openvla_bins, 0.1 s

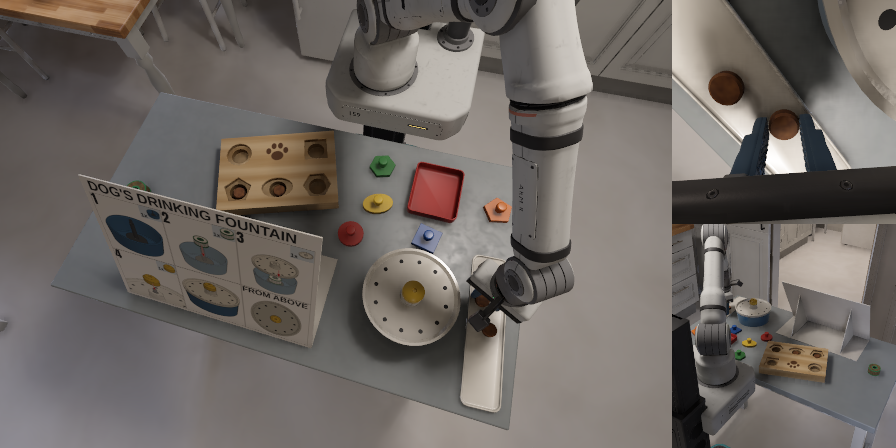R 300 151 719, 5 36 93, -72 -64 28, 27. Base. Camera 761, -5 -36 -93

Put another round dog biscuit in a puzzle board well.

128 125 119 128 128 128 60 128 128 128
